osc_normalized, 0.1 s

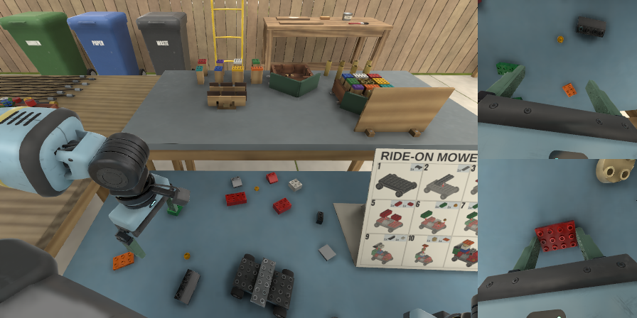R 349 -278 753, 0 -1 -100, 20 98 -1, 63. L 360 282 861, 0 0 -100, -100 3 0, 109. Base. Head 20 43. Camera 199 28 1297, 69 25 -68, 34 -94 0

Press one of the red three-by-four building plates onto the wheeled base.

[-0.002, 0.006, 0.044, 0.000, 0.000, 0.000, 0.03, 0.000, 0.000, 0.000, 0.000, 0.000, 0.000, -0.98, 0.000, 0.000, 0.000, 0.000, 0.000]
